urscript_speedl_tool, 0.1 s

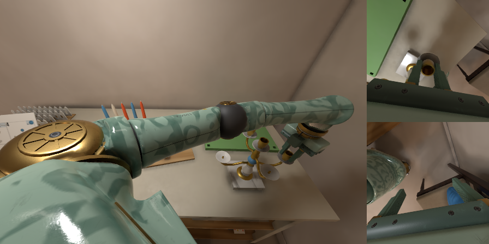R 441 618 -236, 0 100 0, 97 0 -25, 110. L 394 425 298, -1 100 0, 35 0 -94, 28. Base. Head 50 41. Camera 1390, 0 66 75, 100 0 0

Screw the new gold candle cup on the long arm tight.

speedl(in_tool([0.000, 0.000, 0.000, 0.00, 0.00, 0.00]), a=5) # right
rq_move(0) # right
speedl(in_tool([0.000, 0.000, 0.000, 0.00, -0.01, 1.01]), a=5) # left
rq_move(214) # left
set_base([0.000, 0.000, 0.00])
set_head([0.00, 0.00])
